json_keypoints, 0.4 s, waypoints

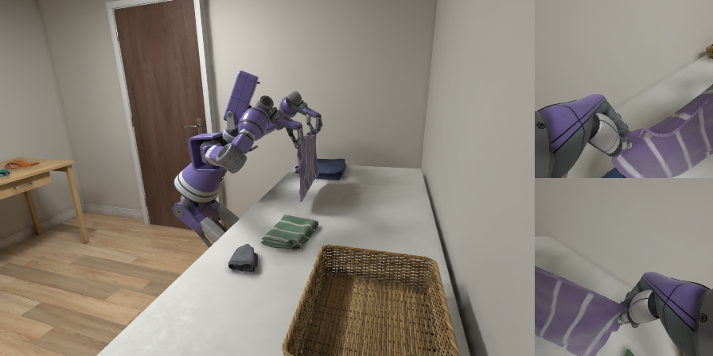R 508 -157 1101, 16 12 -98, 98 5 17, 0, tips 14 42 125, 22 52 126, 3 48 126, -13 47 121. L 508 227 1095, 15 -13 -98, -98 6 -16, 1, tips 15 -37 125, 21 -52 126, 6 -54 126, -13 -47 122. Base. Camera 878 -1534 1393, -34 89 -30, 94 34 -5
{"right": {"points": [488.5, -171.0, 1218.4, 498.0, -157.5, 1099.1, 517.7, -156.5, 1102.5], "thumb": [14.0, 42.5, 125.5], "index": [22.0, 52.4, 126.3], "middle": [3.0, 48.2, 125.6], "ring": [-12.6, 47.3, 121.2]}, "left": {"points": [489.5, 243.1, 1212.4, 497.9, 227.5, 1093.3, 518.3, 226.3, 1096.6], "thumb": [15.0, -36.9, 124.6], "index": [20.8, -51.7, 125.9], "middle": [5.7, -53.6, 126.1], "ring": [-12.8, -47.5, 122.0]}, "base": [0.0, 0.0, 0.000]}

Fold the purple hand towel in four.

{"right": {"points": [461.6, -171.7, 1195.1, 471.5, -158.2, 1075.9, 491.2, -157.2, 1079.3], "thumb": [20.4, 87.2, 100.3], "index": [17.9, 23.6, 111.3], "middle": [5.6, 35.0, 117.7], "ring": [-12.6, 47.7, 121.2]}, "left": {"points": [463.1, 246.8, 1181.5, 472.8, 229.0, 1062.8, 492.4, 227.7, 1066.2], "thumb": [20.9, -78.1, 101.6], "index": [18.9, -26.9, 112.9], "middle": [5.0, -39.3, 118.3], "ring": [-12.7, -47.9, 121.8]}, "base": [0.0, 0.6, 0.001]}
